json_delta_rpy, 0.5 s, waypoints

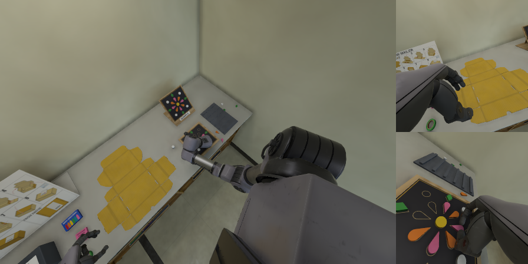R 312 -351 793, 0 0 -100, -50 -86 0, 5, tips 16 31 109, 22 55 110, 5 45 62, -12 43 55, -28 40 51. L 440 282 1013, -7 -34 -94, -98 18 1, 50, tips 15 -14 124, 23 -79 125, 5 -79 125, -11 -41 66, -27 -38 59. Base. Head -60 65. Camera 190 -53 1660, 21 -37 -90, -87 -50 0

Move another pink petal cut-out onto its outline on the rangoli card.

{"right": {"position": {"x": -0.3, "y": 0.5, "z": -1.4}, "rotation": {"roll": 0.1, "pitch": 0.1, "yaw": 0.0}, "grip": 0.07, "thumb": {"thumb_x": -0.1, "thumb_y": -1.2, "thumb_z": -0.1}, "index": {"index_x": 0.0, "index_y": 0.9, "index_z": -0.1}, "middle": {"middle_x": 0.0, "middle_y": 0.0, "middle_z": -0.1}, "ring": {"ring_x": 0.1, "ring_y": 0.0, "ring_z": -0.1}, "little": {"little_x": 0.2, "little_y": 0.1, "little_z": 0.0}}, "left": {"position": {"x": 0.0, "y": 0.2, "z": 0.0}, "thumb": {"thumb_x": 0.1, "thumb_y": -0.3, "thumb_z": 0.0}, "index": {"index_x": 0.0, "index_y": 0.6, "index_z": 0.1}, "middle": {"middle_x": 0.0, "middle_y": -0.6, "middle_z": -0.1}, "ring": {"ring_x": -0.1, "ring_y": 0.0, "ring_z": -0.5}, "little": {"little_x": -0.1, "little_y": 0.2, "little_z": -0.1}}, "base": {"forward": 0.0, "left": -0.2, "turn_left": 0.0}}
